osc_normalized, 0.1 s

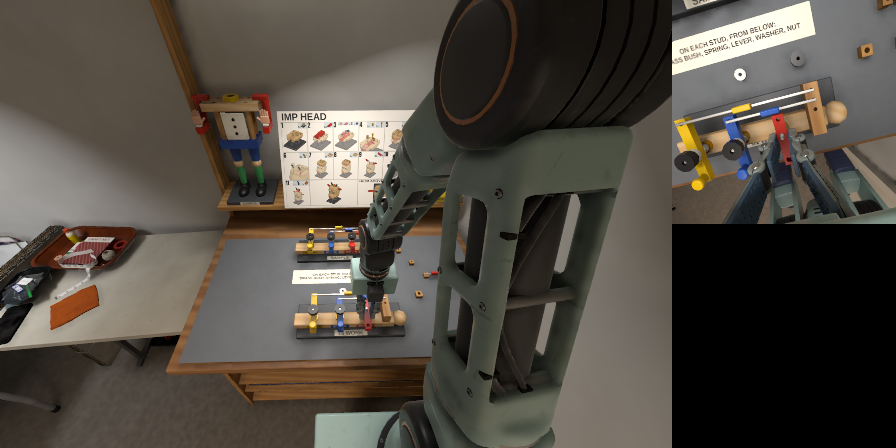R 335 45 966, -1 0 -100, 1 -100 0, 15. Base. Camera 3 133 1587, 73 -2 -68, -2 -100 0

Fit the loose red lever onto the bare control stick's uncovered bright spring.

[-0.001, 0.000, -0.003, 0.000, 0.000, 0.000, 0.63, 0.000, 0.000, 0.000]
